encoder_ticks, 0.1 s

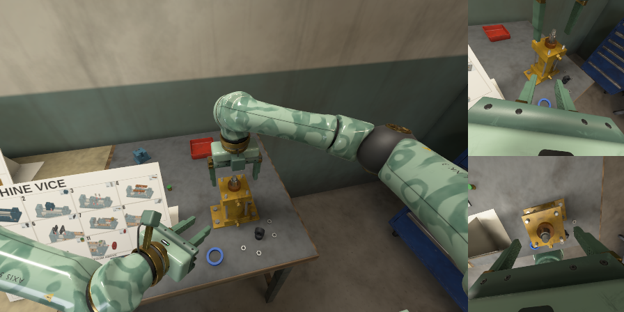R joints 77 25 -76 93 115 -119 -73, 477 -99 193, 0 0 -100, -3 -100 0, 106. L joints 88 32 -129 136 5 -72 -57, 366 15 174, 62 -61 -49, -70 -71 0, 36. Torso joints 398. Base. Head -13 44. Camera 127 -18 620, 71 -16 -69, -22 -98 0
2922,2332,1181,3103,3356,691,1217,106,3046,2409,577,3593,2100,1224,1399,36,398,0,0,2048,1904,2543

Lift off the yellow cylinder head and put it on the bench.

2894,2326,1185,3092,3315,707,1181,106,3046,2409,577,3593,2099,1225,1399,36,398,0,0,2048,1904,2543
